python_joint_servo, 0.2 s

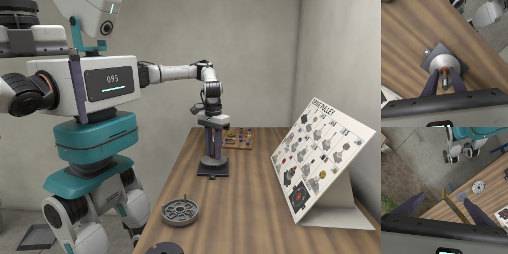R joints 145 70 -106 113 -58 115 -107, 320 -339 1160, 0 1 -100, 44 90 1, 128. L joints 91 56 -100 117 -94 81 -49, 399 237 880, 0 0 -100, -94 34 0, 36. Torso joints 362. Camera 765 -570 1273, -48 83 -30, 87 49 -5
right.servo_j([2.522, 1.227, -1.856, 1.969, -1.006, 1.999, -1.861])
right.gripper.move(0.128)
left.servo_j([1.581, 0.978, -1.746, 2.045, -1.642, 1.420, -0.849])
left.gripper.move(0.036)
torso.move(0.362)

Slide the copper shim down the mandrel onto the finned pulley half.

left.gripper.move(0.043)
